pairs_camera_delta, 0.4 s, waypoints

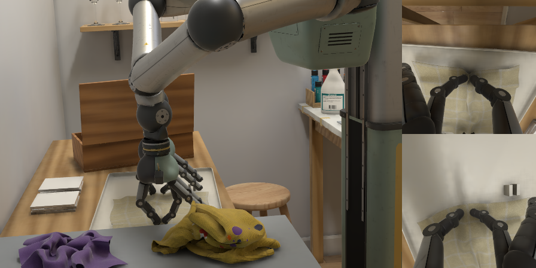R -107 139 1640, 4 92 39, 100 -4 -3, 10, tips 0 -19 146, 23 103 129, 0 9 146, -23 103 129. L -90 185 1422, 5 98 21, -100 5 -2, 2, tips 0 10 145, 23 -103 129, 0 -10 146, -23 -102 130. Base. Camera 511, -5 -98 -22

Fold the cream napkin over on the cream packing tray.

R: position x=+0 y=+0 z=+0 grip=+31 thumb thumb_x=+0 thumb_y=-12 thumb_z=-1 index index_x=+0 index_y=+0 index_z=+0 middle middle_x=+0 middle_y=+20 middle_z=+1 ring ring_x=+0 ring_y=+0 ring_z=-1 | L: position x=+0 y=+0 z=+0 grip=+36 thumb thumb_x=+0 thumb_y=+20 thumb_z=+1 index index_x=+0 index_y=+0 index_z=+0 middle middle_x=+0 middle_y=-18 middle_z=+1 ring ring_x=+0 ring_y=-2 ring_z=-2 | base forward=+0 left=+0 turn_left=+0.0
